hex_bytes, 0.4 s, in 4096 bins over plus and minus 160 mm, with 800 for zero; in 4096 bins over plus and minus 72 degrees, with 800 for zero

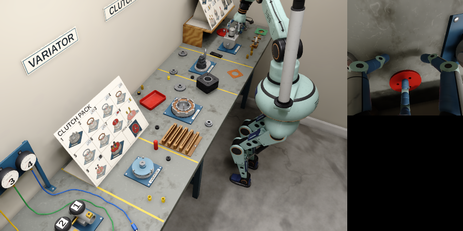R 451 1079 1937, -15 99 -3, -90 -15 -41, 77, tips 0 -47 147, 40 23 147, -40 23 147. Base. Camera 1111, 0 71 71, 100 0 0

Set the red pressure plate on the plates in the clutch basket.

7A485382288583B6D7751800800800800800800800800800800800800
